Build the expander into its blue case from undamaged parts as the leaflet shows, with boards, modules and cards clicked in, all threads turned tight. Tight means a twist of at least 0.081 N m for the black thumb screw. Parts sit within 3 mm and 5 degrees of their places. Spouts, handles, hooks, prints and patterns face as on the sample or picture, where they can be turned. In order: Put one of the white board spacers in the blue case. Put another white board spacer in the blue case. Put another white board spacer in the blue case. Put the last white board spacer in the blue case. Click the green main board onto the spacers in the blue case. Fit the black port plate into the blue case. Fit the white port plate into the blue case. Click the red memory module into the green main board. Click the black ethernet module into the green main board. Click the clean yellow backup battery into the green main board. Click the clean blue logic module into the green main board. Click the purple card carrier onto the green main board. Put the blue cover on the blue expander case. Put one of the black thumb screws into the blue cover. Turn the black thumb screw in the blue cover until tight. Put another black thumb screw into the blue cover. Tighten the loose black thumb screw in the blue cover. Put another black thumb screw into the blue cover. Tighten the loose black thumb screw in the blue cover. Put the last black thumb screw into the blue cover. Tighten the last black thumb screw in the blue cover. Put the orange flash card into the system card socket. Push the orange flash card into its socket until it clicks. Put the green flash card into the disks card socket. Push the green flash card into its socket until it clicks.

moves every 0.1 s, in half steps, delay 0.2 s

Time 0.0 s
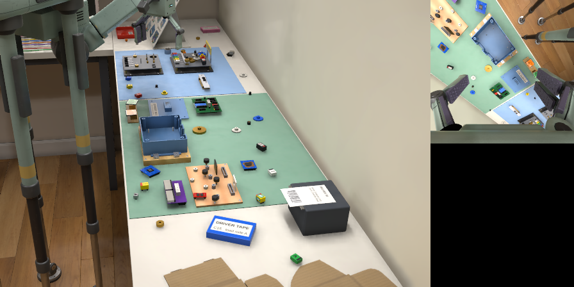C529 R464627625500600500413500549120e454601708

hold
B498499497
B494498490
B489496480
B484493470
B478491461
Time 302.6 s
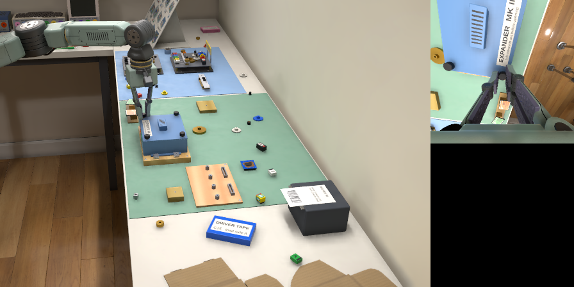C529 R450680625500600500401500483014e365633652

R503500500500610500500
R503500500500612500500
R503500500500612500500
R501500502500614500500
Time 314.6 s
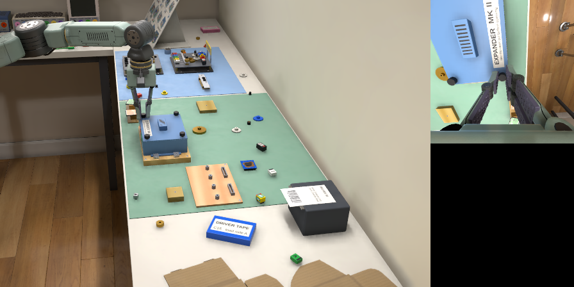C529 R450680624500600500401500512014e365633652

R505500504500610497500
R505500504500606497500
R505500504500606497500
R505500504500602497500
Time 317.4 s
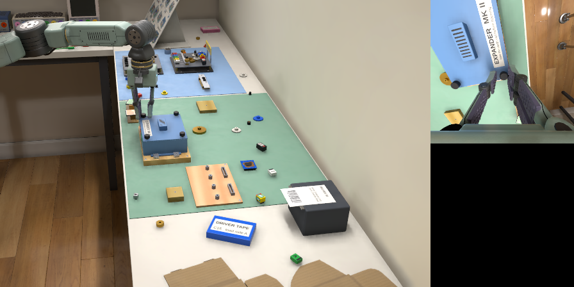C529 R451680625500600500401500487022e365632651

R501500502500550497500
R504500502500592497500
R503500500499610498500
R503500500500612500500
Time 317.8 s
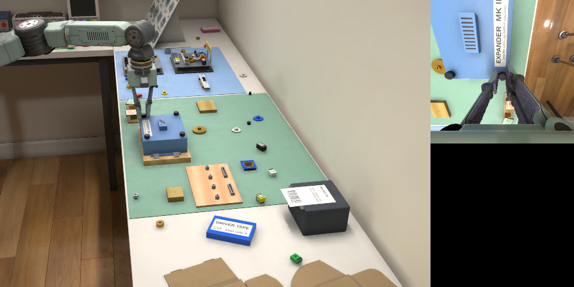C529 R450680624500600500400500507014e365632652

R503500500500614500500
R503500500499610498500
R503500500499586498500
R503500500502556499500
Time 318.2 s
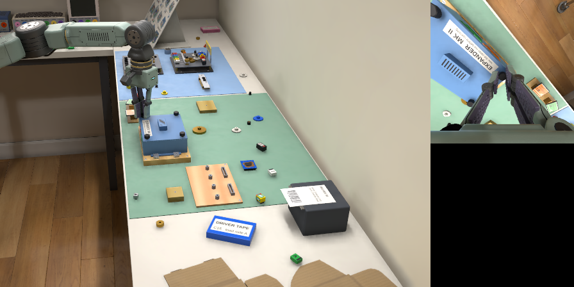C529 R450680624499600499430500571014e365634652

R503500500502544499500
R503500500500542497500
R503500500499542498500
R503500500500538500500
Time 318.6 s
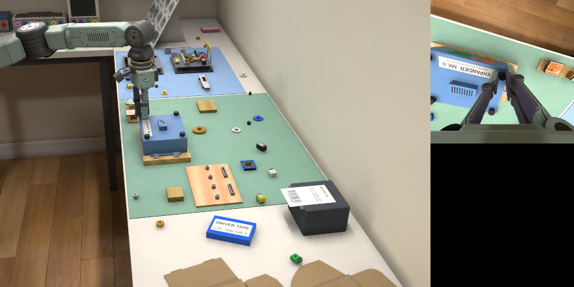C529 R450680624500600500463500593014e365634652

R503500500500524500500
hold
hold
R500500500500500500500
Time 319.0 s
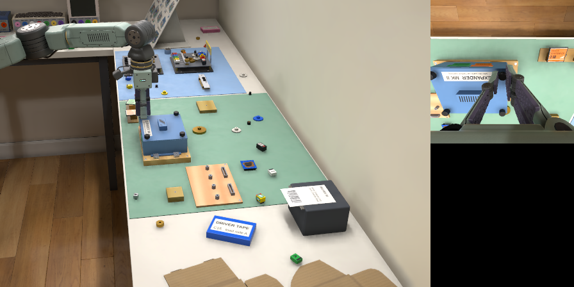C529 R450680624499600499482501598013e366634651

hold
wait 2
R500500500500500500510
R500500500500500500508
hold
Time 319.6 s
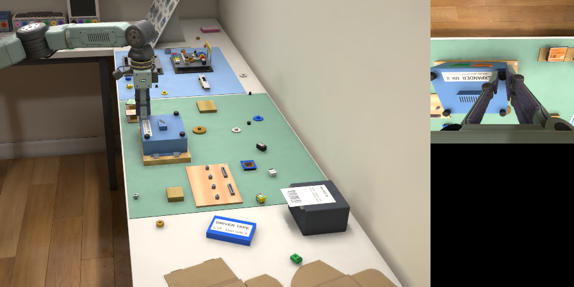C529 R450680624499600499482500598015e366634652

hold
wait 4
R500502500502504499500
hold
R500502500499502498500
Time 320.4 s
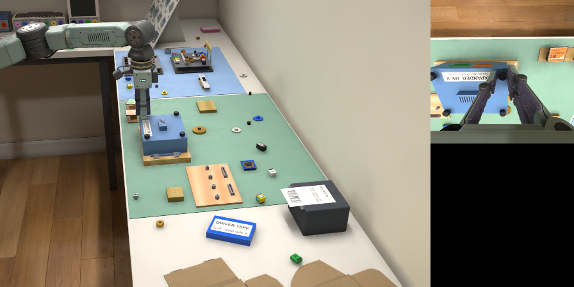C529 R450680624499600499483500599022e366634652

hold
R498500501500500500500
R500498500
R500484503
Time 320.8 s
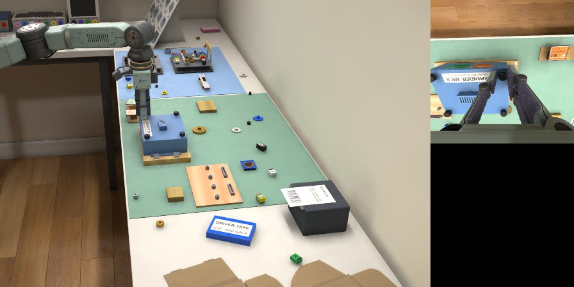C529 R450681624500600499484501599022e365635652

R499468506500498500531
R494468512500474500500
R489478518500444500500
R485490524500424500500
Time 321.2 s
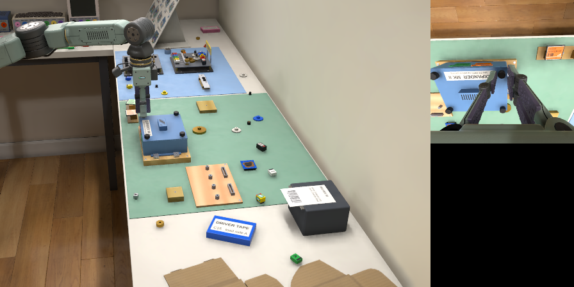C529 R449676626500600500477500597026e365632652

R484496525500416500500
R482500526500412500500
R482502529500408500500
R482504529500410500500
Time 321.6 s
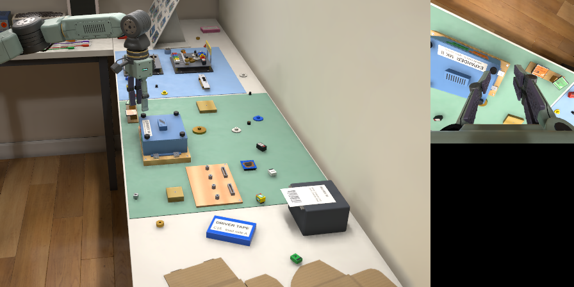C529 R446674631501600500424500565053e360630656

R480506530500410500500
R480508530500410500500
R482508529500410500500
R482510526500410500500
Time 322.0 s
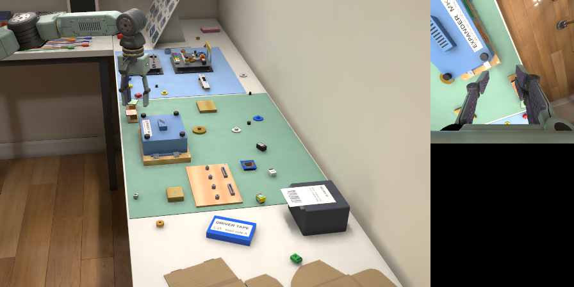C529 R442675637501600500401501512053e355629661

R482512526500410500500
R482514529500410500500
R482516529499410498500
R482516529499410498500
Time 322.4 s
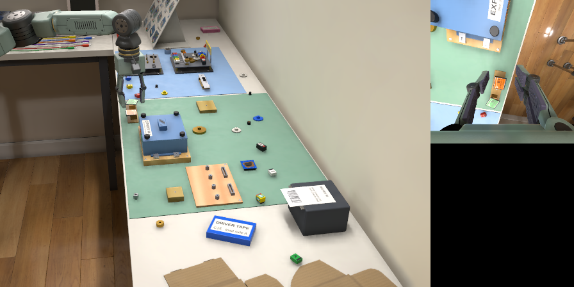C529 R438678644500600501420501439053e350628665

R482514529500410500500
R482514529500412500500
R481514527500412500500
R484512525500424500500
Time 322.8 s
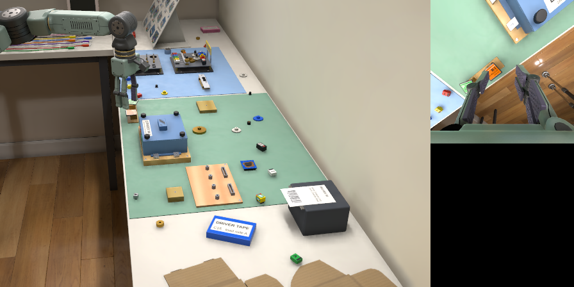C529 R434681649501600501468501405053e345627668

R488510517498444501500
R493506510498466501500
R498502504500488500500
hold
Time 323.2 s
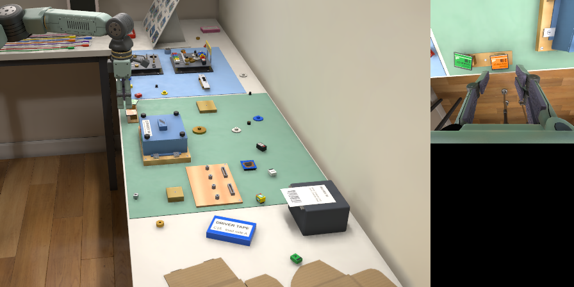C529 R431684654500600500518500402053e342626670

hold
hold
R500524500
R500546503
R500546503
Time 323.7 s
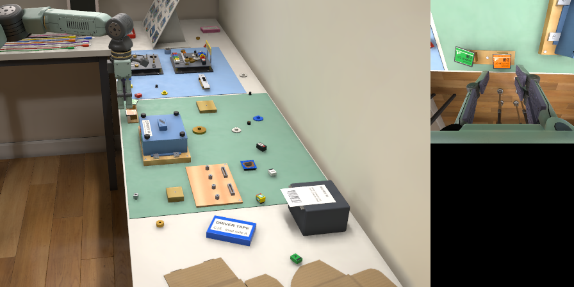C529 R431684654500600500521500402053e342627670

R500528500
R499514498
R500504500
hold
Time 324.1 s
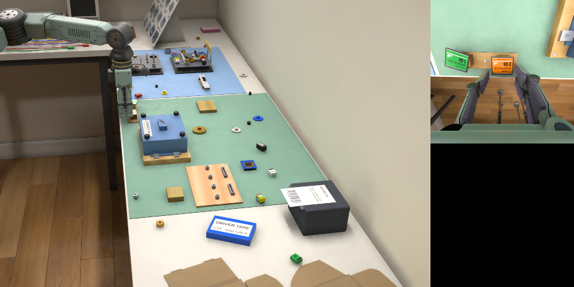C529 R431692654500600500520500402053e342630671

R500500500500500500484
hold
hold
hold
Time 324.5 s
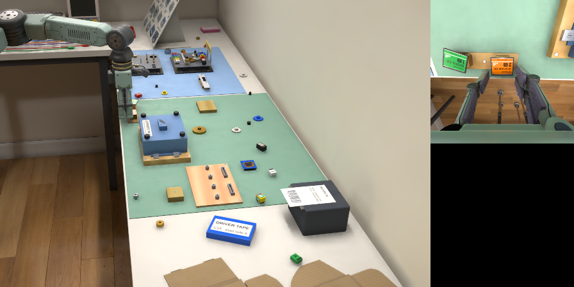C529 R431693654500600500520500402049e342630671

hold
hold
R500500500500500500493
R500500500500500500504
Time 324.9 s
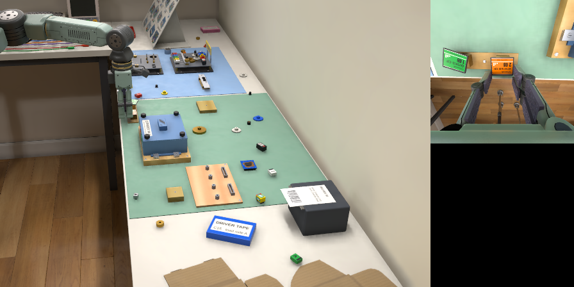C529 R431693654500600500520500402041e342630671

hold
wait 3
R500490500
R501480494
R500474467
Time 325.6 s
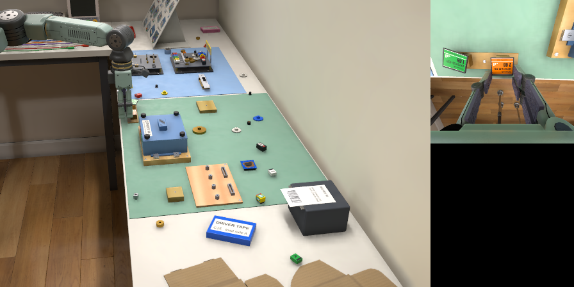C529 R431692654500600500520500402041e342630671

R500474437500502500500
R502480410500504500500
R507488397
R513496395
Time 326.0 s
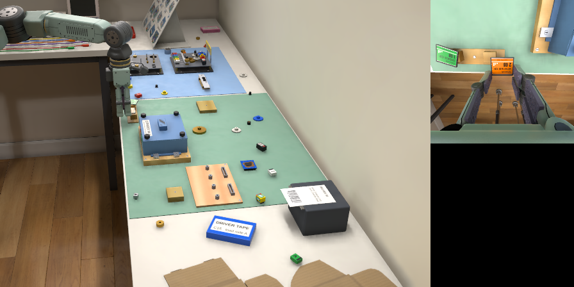C529 R431686639500600501519500402041e345626668

R518498395
R521500396
R525500401
R522500440
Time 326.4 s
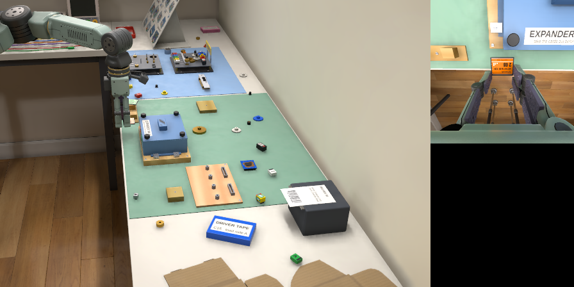C529 R435686619500600500519500402041e355625660

R520500477
hold
hold
hold
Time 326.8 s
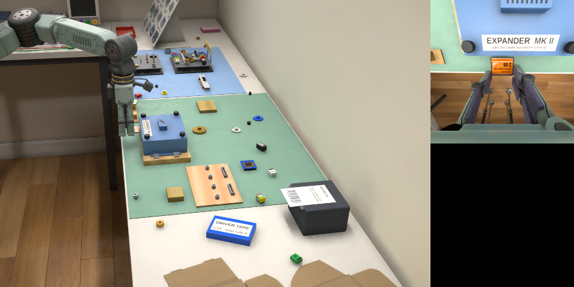C529 R439686611500600500519500402041e360625655

R501498502
hold
hold
R503500500
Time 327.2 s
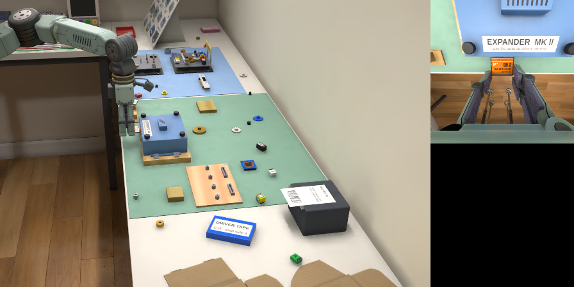C529 R439686611500600500519500402041e360625655

R508498501
R511500502
R511500502
R511500502500500500500
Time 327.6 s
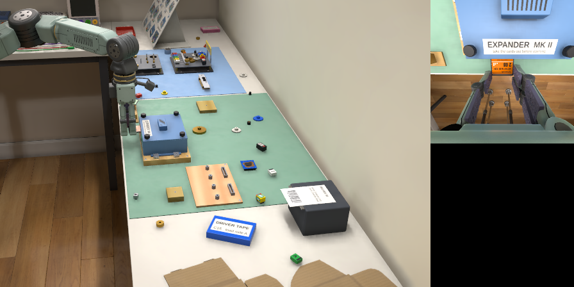C529 R440686611500600500519500402041e361625654

R508500501
R510500503
R511500502
hold
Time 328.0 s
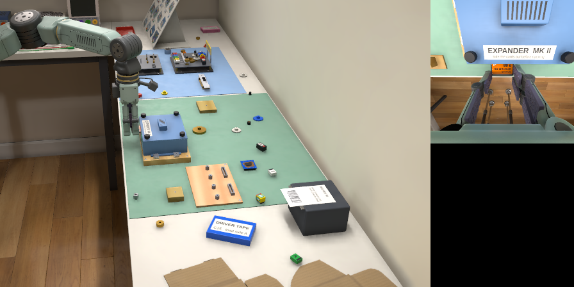C529 R442686611500600500519500402041e362626653

hold
hold
R500498500500502500510
R500498500500502500505
hold
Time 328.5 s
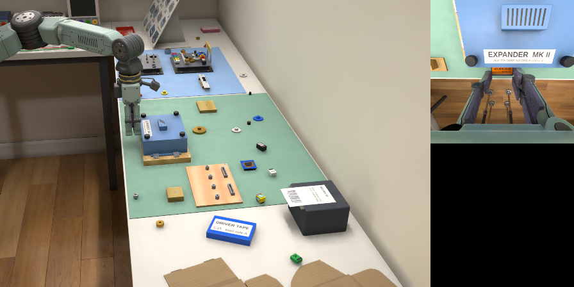C529 R443686612500600500518500402042e363626652

hold
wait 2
R476504495
R455506497
R460502520
